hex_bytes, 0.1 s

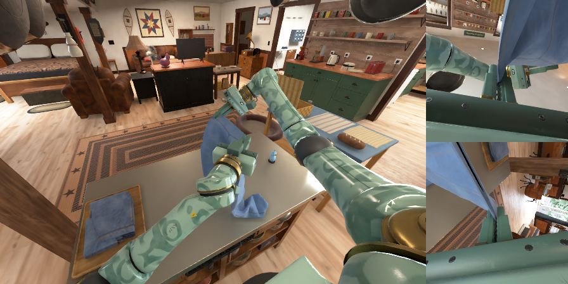R 18 290 556, -78 63 -4, -59 -75 -29, 4. L 103 286 389, 47 -1 88, -88 3 47, 4. Base. Head -26 37. Camera 1621, 0 60 80, 100 0 0

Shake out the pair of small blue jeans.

800800800800800800FFF800800800800800800FF2800800800800800
